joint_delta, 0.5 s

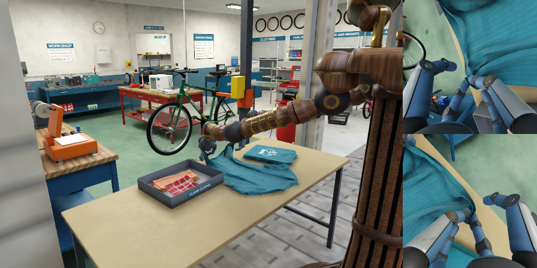R joints 28 62 -75 53 66 -51 107, 979 -177 97, 46 30 -83, 14 -95 -26, 0, tips 0 -10 181, 55 0 179, 1 8 183, -55 0 178. L joints 22 65 -82 52 67 -46 50, 980 92 94, 47 -31 -83, -85 -40 -33, 0, tips 0 8 179, 55 0 179, 2 -12 179, -54 0 179. Torso joints 424. Base. Camera -354 1295 789, 72 -63 -29, -66 -75 -3

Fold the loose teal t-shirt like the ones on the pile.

R535511481536514480300500t500535474i500500500m499448459r500500500 L537521460548516492320501t500471478i501500501m498541466r499500501 B500500500
